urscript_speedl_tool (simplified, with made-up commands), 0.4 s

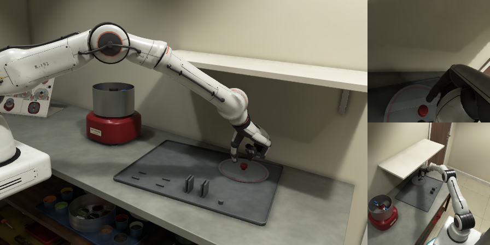R 255 486 1050, -11 96 24, 93 1 38, 27, tips 21 32 176, 22 100 178, 9 62 105, -14 57 94, -30 55 85. Base. Camera 1355, 2 32 95, 100 -5 0

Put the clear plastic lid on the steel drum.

speedl(in_tool([0.000, 0.000, 0.000, 0.00, 0.00, 0.00]), a=5)
rq_move(205)
set_thumb([0.000, 0.000, 0.000])
set_index([0.000, 0.000, 0.000])
set_middle([0.000, 0.000, 0.000])
set_ring([0.000, 0.000, 0.000])
set_little([0.000, 0.000, 0.000])
set_base([0.000, 0.000, 0.000])
